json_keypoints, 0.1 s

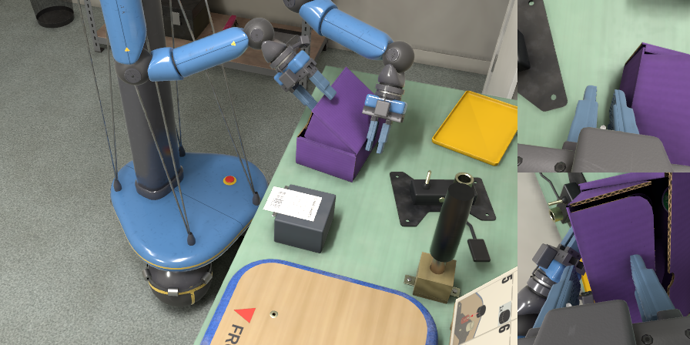R 505 -14 155, 79 8 -61, -60 -5 -80, 56. L 660 -15 75, 11 -57 -82, -99 -16 -2, 17. Base. Camera 1061 -1123 1049, -41 61 -68, 83 56 0
{"right": {"points": [410.1, -23.5, 227.7, 528.1, -12.1, 185.2, 482.0, -16.3, 124.5]}, "left": {"points": [647.1, 53.4, 172.5, 642.0, -17.6, 74.1, 678.6, -11.6, 74.9]}, "base": [0.0, 0.0, 0.000]}

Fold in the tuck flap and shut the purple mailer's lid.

{"right": {"points": [410.1, -22.8, 226.1, 526.0, -11.7, 181.5, 485.9, -15.5, 127.4]}, "left": {"points": [646.7, 53.2, 172.3, 641.3, -17.9, 73.9, 678.3, -11.7, 74.6]}}
